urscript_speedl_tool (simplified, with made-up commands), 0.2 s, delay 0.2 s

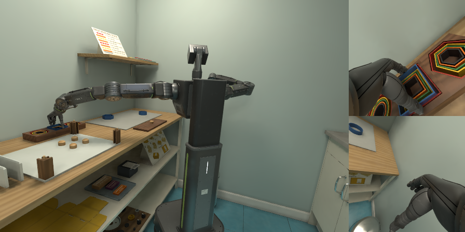R 269 179 1674, 0 100 0, -40 0 92, 81, tips 13 -10 103, 18 89 104, 3 90 105, -11 90 102, -24 88 86. L -715 354 1125, -1 100 6, 93 3 -37, 78, tips 12 8 104, 20 -84 106, 5 -83 105, -9 -36 47, -18 -36 43. Base. Camera 406, 1 22 98, 100 -6 0

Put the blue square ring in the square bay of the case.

right: speedl(in_tool([0.000, 0.000, 0.000, 0.00, 0.00, 0.00]), a=5)
right: rq_move(0)
right: set_thumb([0.000, 0.000, 0.000])
right: set_index([0.000, 0.000, 0.000])
right: set_middle([0.000, 0.000, 0.000])
right: set_ring([0.000, 0.000, 0.000])
right: set_little([0.000, 0.000, 0.000])
left: speedl(in_tool([0.000, 0.000, 0.000, 0.00, 0.00, 0.00]), a=5)
left: rq_move(0)
left: set_thumb([0.003, 0.004, -0.001])
left: set_index([0.000, 0.007, -0.001])
left: set_middle([0.000, 0.000, 0.000])
left: set_ring([0.000, 0.000, 0.000])
left: set_little([0.000, 0.000, 0.000])
set_base([0.000, 0.000, 0.00])
